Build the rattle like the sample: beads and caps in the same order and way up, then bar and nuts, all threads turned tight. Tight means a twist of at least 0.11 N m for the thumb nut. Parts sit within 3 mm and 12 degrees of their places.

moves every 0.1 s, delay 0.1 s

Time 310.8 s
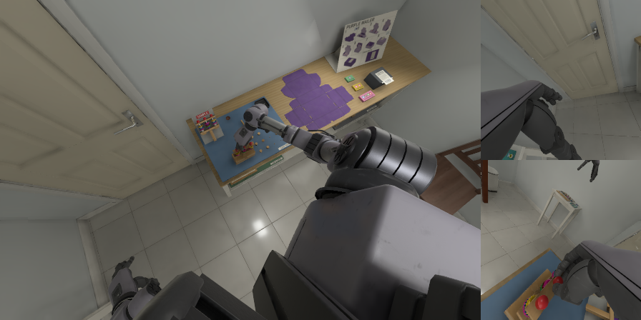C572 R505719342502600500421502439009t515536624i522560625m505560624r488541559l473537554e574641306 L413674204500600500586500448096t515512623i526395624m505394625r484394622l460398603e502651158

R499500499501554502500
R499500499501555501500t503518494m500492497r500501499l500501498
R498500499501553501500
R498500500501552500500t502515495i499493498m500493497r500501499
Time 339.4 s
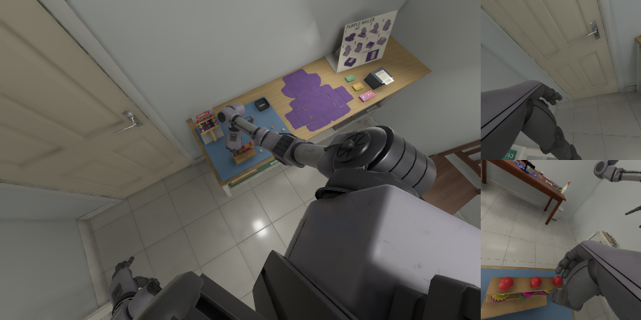C572 R495719338499600500501500400028t515525624i522568626m505569625r489540566l473538559e540643305 L413674204500600500586500448096t515512623i526395624m505394625r484394622l460398603e503651158

R500500499500479499500
R500499500500488499500
R499499500500494499500
hold
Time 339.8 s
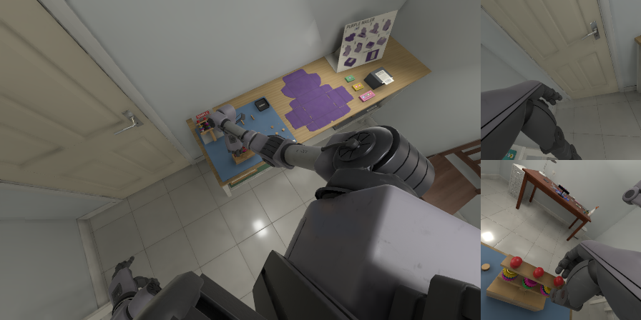C572 R495719338499600500535500406028t515525624i522568626m505569625r489540566l473538559e530641303 L413674204500600500586500448096t515512623i526395624m505394625r484394622l460398603e503651158

hold
hold
R500500498500494500500t500502500i500498499m500498500
R501500497500488500500t500504499i500496499
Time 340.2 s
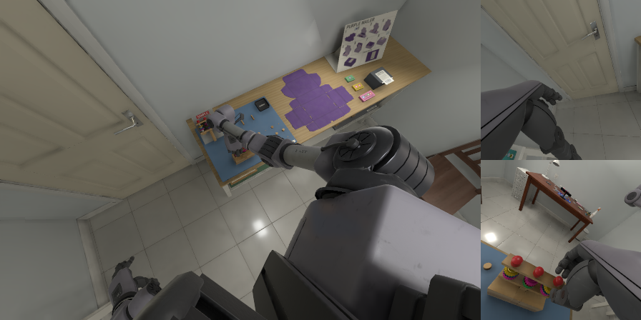C572 R495719338500600500536500407028t515525624i522568626m505569625r489540566l473538559e530641303 L413674204500600500586500448096t515512623i526395624m505394625r484394622l460398603e503651158

R500500497500484500500t500500501i500498500m500499500
R500500499500483500500t500501500i500501500
R499500500500484500500t501508498i500497499m500495498r500500498l500500499
R500500500500486500500t500501500i500501500m500499500r500499500l500500501
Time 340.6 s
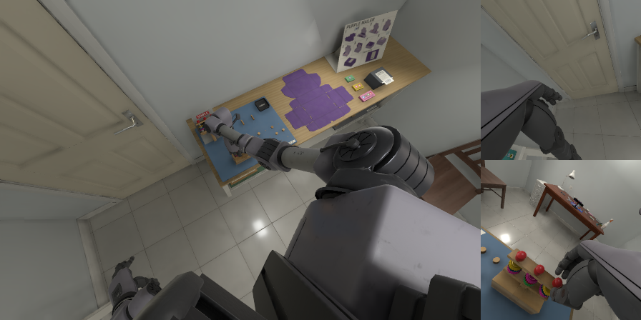C572 R496719337500600500555500416025t515527624i522566625m505567625r489540566l473538559e527641300 L413674204500600500586500448096t515512623i526395624m505394625r484394622l460398603e503651158

R500500500500491499500i500500501r500500501
Rt499496501r500500501l500500501
R500500500500500500500
hold
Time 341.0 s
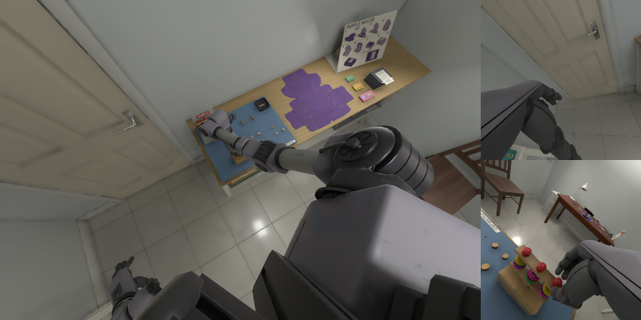C572 R496719337500600500566499425023t515528624i522566626m505566625r489540566l473538560e524641299 L413674204500600500586500448096t515512623i526395624m505394625r484394622l460398603e503651158

hold
hold
hold
R500501500
hold
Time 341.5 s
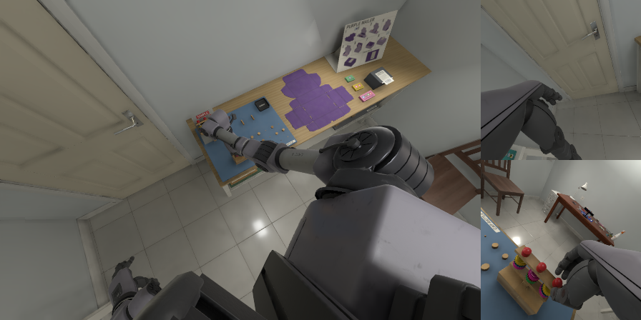C572 R496719337500600500565500424023t515528624i522566626m505566625r489540566l473538560e525641299 L413674204500600500586500448096t515512623i526395624m505394625r484394622l460398603e503651158

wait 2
Rt500503500i500495499m500497500
R500500499t500504500i499493499m500496500
Rt500504500m500496500
R500500500500502500500t500504500i500497500m500496500
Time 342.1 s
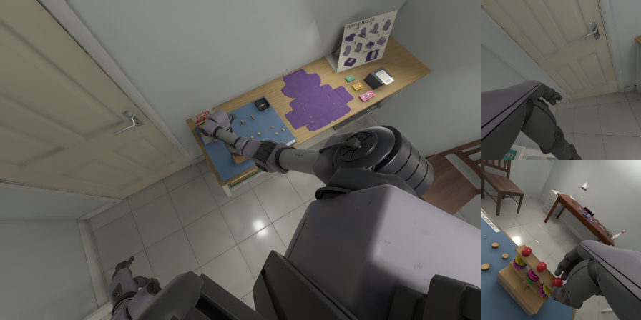C572 R496719337500600500565500424018t515530624i522562625m505564625r489540566l473538560e525641299 L413674204500600500586500448096t515512623i526395624m505394625r484394622l460398603e503651158

R500500500500509500500t500499500i500501500m500501500
R500500500500516500500t501510497i500495498m500496498r500500498l500500498
R501500500500526500500t502515495i499492497m500494497r500500497
R501500500500536500500i499493498r500500497l500500497
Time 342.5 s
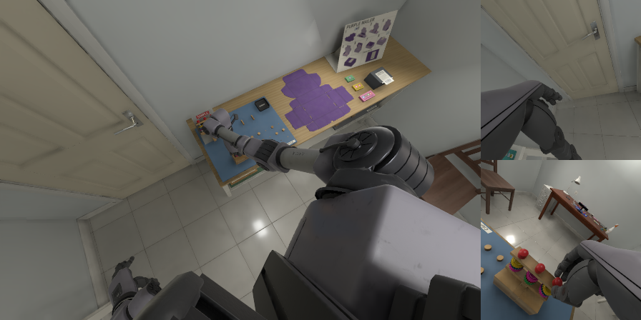C572 R496719337500600500555500417014t515532624i522560625m505561625r489540566l473538560e526641300 L413674204500600500586500448096t515512623i526395624m505394625r484394622l460398603e503651158

R501500500500546500500t502515495i499492497m500495498r500500497
R501500499500553501500t503517494i499490497m500493497r500500497l500500498
R501500499500555501500t503520493i499489496m500492497r500500497l500500498
R500500499500555501500t504522491i499488495m500491496r500500497l500500498
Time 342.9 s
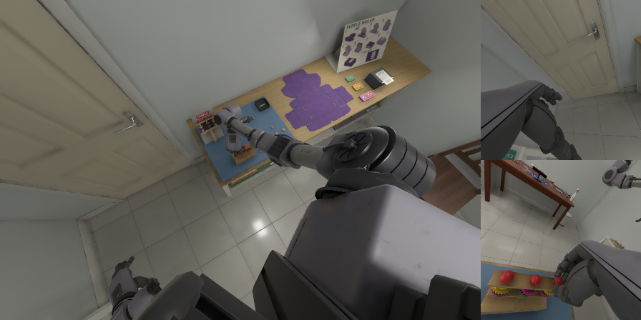C572 R496719337501600501495501400010t514534623i522559625m505559624r489540562l473538557e541644304 L413674204500600500586500448096t515512623i526395624m505394625r484394622l460398603e503651158

R499500499500555501500t505524490i499487495m500490495r500501497l500500498
R500500499500556501500t505526489i499485495m500488495l500501498
R500500499500557501500t505525490i499486495m500489495r500501498l500501498
R500500499500556501500t504523491r500501498l500501498
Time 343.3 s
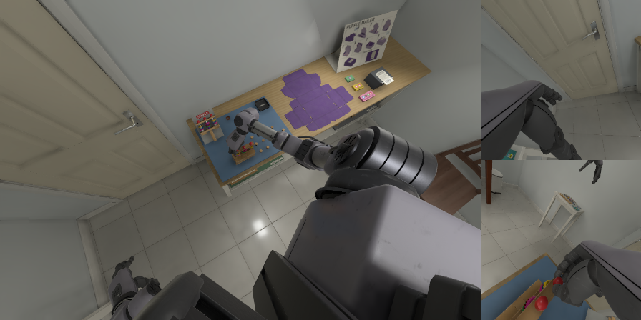C572 R496719336502600500424501435009t514535623i522559625m505559624r488541558l473538554e565645301 L413674204500600500586500448096t515512623i526395624m505394625r484394622l460398603e502651158

R500501499501556501500t504521492i499489496m500491496l500501498
R499501499501556501500t504518494i499490497m500492497r500501499
R500501499501554501500t504516495i499491497m500493498r500501499l500501499
R500500500502553500500t503514496i499492497m500494498l500501499
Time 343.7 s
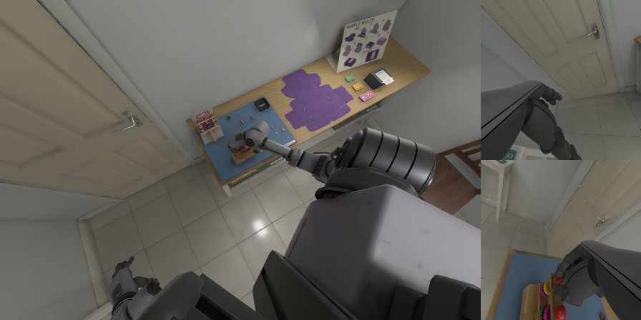C572 R495719336500600498402501522010t514534623i521559625m505559624r488542556l472539551e578648280 L413674204500600500586500448096t515512623i526395624m505394625r484394622l460398603e503651158

R500501500502553499500t503512496i499493497m500495498
R499501499501553499500t502511497i500494498m500496498
R499501500501554499500t502510497m500497498
R499501500502554499500t502512496i499493498m500496498
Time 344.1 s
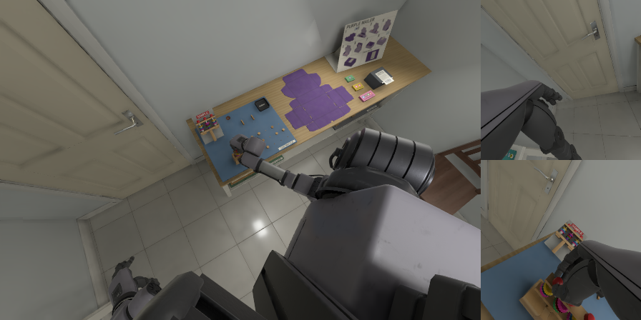C572 R495719336500600498438501579010t515534624i522559625m505558624r488543555l472540551e570651267 L413674204500600500586500448096t515512623i526395624m505394625r484394622l460398603e503651158

R499501500502555499500t502513496
R499500500501555499500t503514495i499492497m500495498
R500500501501556499500t503515495i499491497
R500500501501556499500
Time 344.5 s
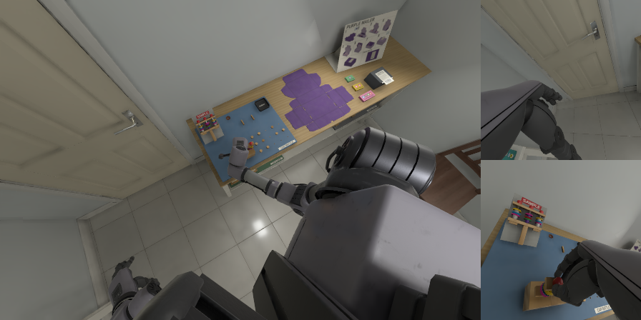C572 R495719337499600499525501597010t515534624i522559625m505559624r488543555l472540551e549652263 L413674204500600500586500448096t515512623i526395624m505394625r484394622l460398603e503651158

R500500500500555499500m500494498
R500500500499556499500
R500500500499556498500
R501500500499556498500
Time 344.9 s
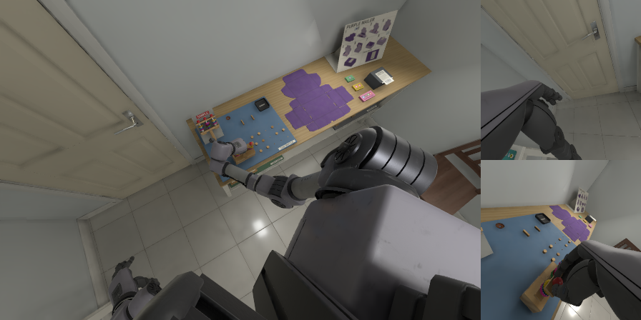C572 R495720337498600500587501549010t515534624i522559625m505558624r488543555l472540551e531649275 L413674204500600500586500448096t515512623i526395624m505394625r484394622l460398603e503651158

R501500500499550499500
R501500500499542499500
R501500500499532499500t502514496m500495498
R500500500499522499500
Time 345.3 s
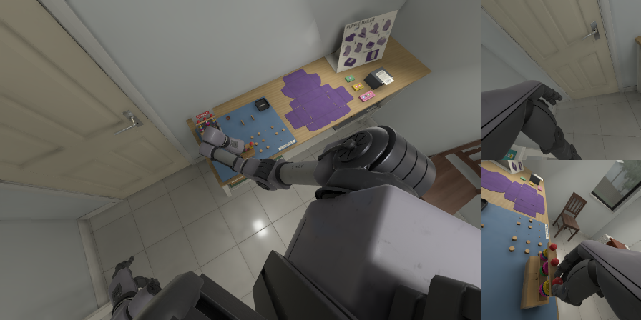C572 R495720337499600501599501488010t515534624i521559625m505558624r488543555l472540551e524645286 L413674204500600500586500448096t515512623i526395624m505394625r484394622l460398603e503651158

R500500499499512500500t502512496i499493497m500496498
Rt502508497i500495498m500498499
R501500500500501500500t502508498
R500500500t502509498
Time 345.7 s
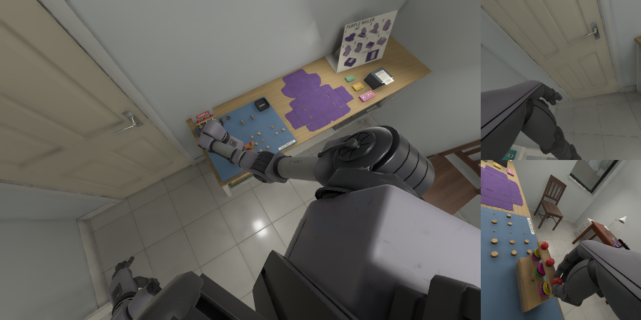C572 R495719337500600500595500467010t514533624i522559625m505559624r488543555l472540551e523644290 L413674204500600500586500448096t515512623i526395624m505394625r484394622l460398603e503651158

Rt502512497i499493498m500496498
Rt502510497i500494498
Rt501504498i500497499m500498499
R500500500500499500500t500499500i500500499m500501500
R500500500500495500500t500499500i500501500
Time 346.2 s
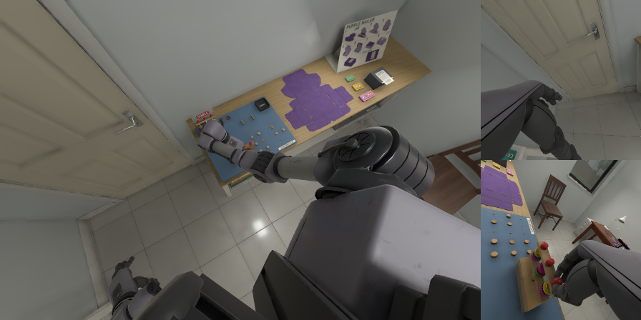C572 R495719337500600500594500467011t514533624i522559625m505559624r488543555l472540551e523644290 L413674204500600500586500448096t515512623i526395624m505394625r484394622l460398603e503651158

R500500500500489500500t500499500i500501500m500501500
R500500500500479500500t500499500i500501500m500501500
R500500500500468500500t500498500i500502500m500503500
R500501499500458500500t500496500i500504500m500504500
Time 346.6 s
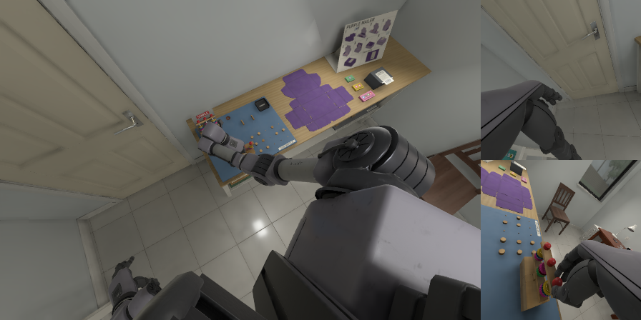C572 R495719337500600500599500490015t514531624i522561625m505560624r488543555l472540551e525646284 L413674204500600500586500448096t515512623i526395624m505394625r484394622l460398603e503651158

R499501499500449500500t500497500m500504500r500500501
R499500499500445500500i500503500m500503500r500498505l500499504
R500499499501443500500i500502500r500497506l501497505
R500500499501445501500m500502501r500497507l501498506
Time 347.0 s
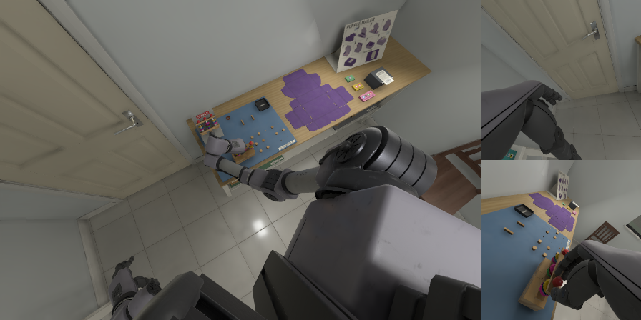C572 R495719337500600499585501552022t514528624i522565625m505564624r488542557l472540551e533650273 L413674204500600500586500448096t515512623i526395624m505394625r484394622l460398603e503651158

R500500499501445501500r500499506l500499505
R500499500501443501500
R501499500500444501500t501500500l500500502
R501499500500443501500l500500501
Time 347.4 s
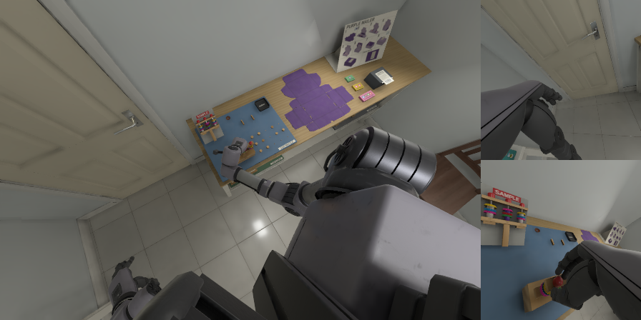C572 R495719336501600499509501600023t514528624i522566625m505566625r489540565l473538558e557652262 L413674204500600500586500448096t515512623i526395624m505394625r484394622l460398603e502651158

R501499499500444501500r500500501
R501499500500445501500
R500499501500446502500
R500499501500446502500
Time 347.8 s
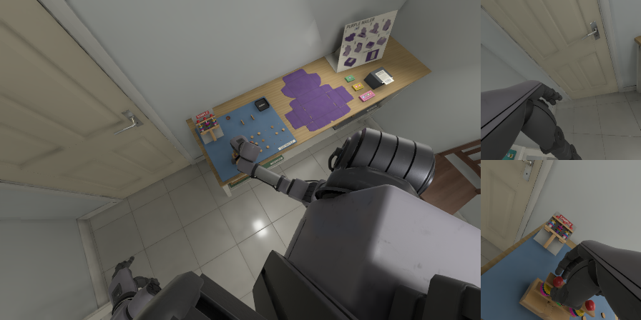C572 R495719336502600500442501581023t515528624i522566625m505566625r489540566l473538559e569651266 L413674204500600500586500448096t515512623i526395624m505394625r484394622l460398603e503651158

R500499500499446501500
R500500500499446501500
R500499500499444501500
R500499501498443501500
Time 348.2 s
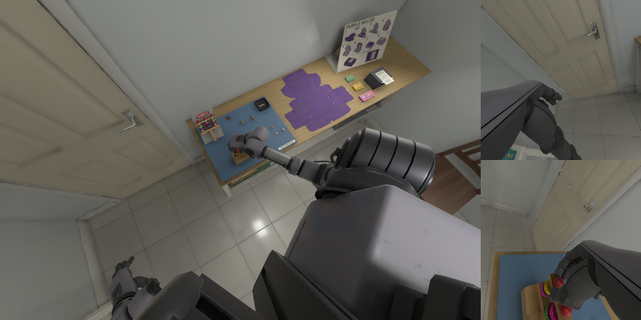C572 R496720336501600501401501516023t515528624i522566625m505566625r489540566l473538559e578648283 L413674204500600500586500448096t515512623i526395624m505394625r484394622l460398603e503651158

R500499501498444500500
R499498501498444500500
R500499500498445500500
R499499500498444500500
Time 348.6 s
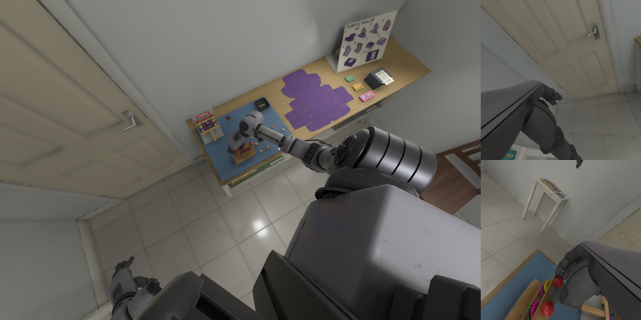C572 R496720336501600501422501437024t515528624i522566625m505566625r489540566l473538559e567645300 L413674204500600500586500448096t515512623i526395624m505394625r484394622l460398603e503651158

R499499501499444500500
R499499501499444499500
R499499500499445498500
R498499500499448499500
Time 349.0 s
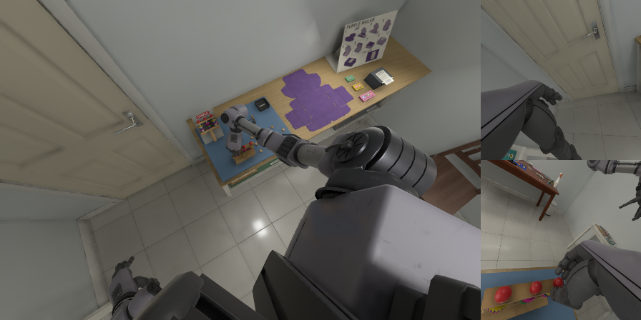C572 R496720337499600501493501400024t515528624i522566625m505566625r489540566l473538559e543644305 L413674204500600500586500448096t515512623i526395624m505394625r484394622l460398603e503651158

R499499500500456499500
R500499500500465499500
R499499499500476499500
R500499500501486499500
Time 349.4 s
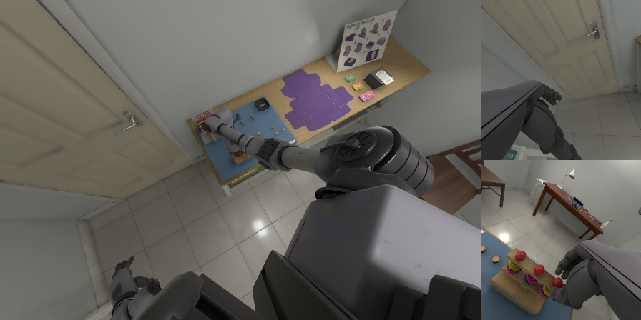C572 R496720337499600499559500419024t515528624i522566625m505566625r489540566l473538559e525641300 L413674204500600500586500448096t515512623i526395624m505394625r484394622l460398603e503651158

hold
R500500500500499499500
hold
hold
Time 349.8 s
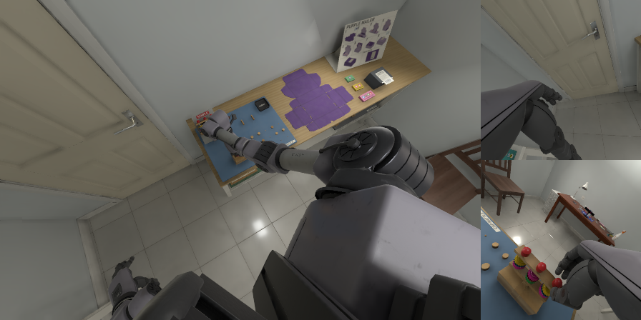C572 R496719337500600500566500425024t515528624i522566625m505566625r489540566l473538559e525641299 L413674204500600500586500448096t515512623i526395624m505394625r484394622l460398603e503651158

Rt500499500i500501500
Rt500503500i500498500m500496500
R500500500500501500500t500504500i500497500m500495500
Rm500495500
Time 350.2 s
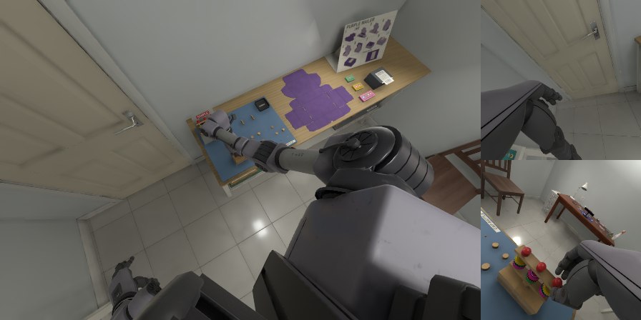C572 R496719337500600500565500424020t515529624i522565625m505563625r489540566l473538559e524641299 L413674204500600500586500448096t515512623i526395624m505394625r484394622l460398603e503651158

R500500500500502500500t500503500i500496500m500496500
R500500499500508500500t500503500m500497500
R501500500500516500500i500496500
R501501500500527500500t500504499i500499500m500497499
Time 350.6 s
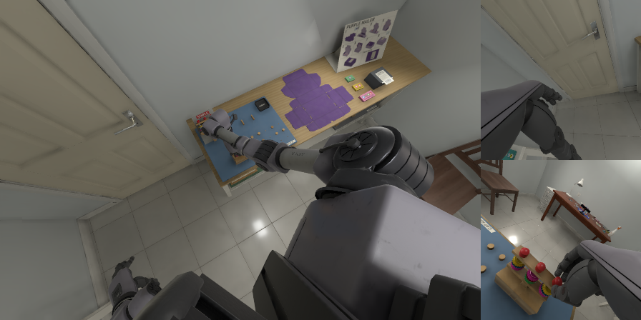C572 R495719337500600500559500419014t515532624i522561625m505560626r489540566l473538559e525641299 L413674204500600500586500448096t515512623i526395624m505394625r484394622l460398603e503651158

R501501500500536500500t502518494i499493498m500491496r500500498l500500498
R501500500500545500500t504529488i499488495m500486493r500500497
R501500500500551501500t504525489m500488493l500500497
R501500499500555501500t503523491m500487494r500500497
